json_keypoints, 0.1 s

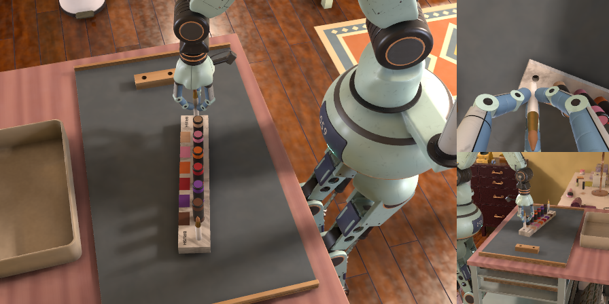R 416 -94 101, 0 0 -100, 37 93 0, 7, tips 0 -11 146, 10 6 147, -11 6 146. Base. Camera 596 783 1073, -18 -58 -79, -96 27 2
{"arm": {"points": [417.1, -94.1, 220.9, 411.4, -107.1, 101.0, 421.6, -81.7, 100.9], "thumb": [0.0, -11.4, 146.4], "index": [9.8, 5.9, 146.6], "middle": [-10.8, 5.7, 146.4]}, "base": [0.0, 0.0, 0.000]}

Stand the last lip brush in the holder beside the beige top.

{"arm": {"points": [415.7, -88.8, 212.8, 411.4, -97.4, 92.8, 418.8, -78.8, 92.9], "thumb": [0.0, -4.2, 143.2], "index": [0.7, -0.1, 141.6], "middle": [-1.6, 0.5, 141.2]}}
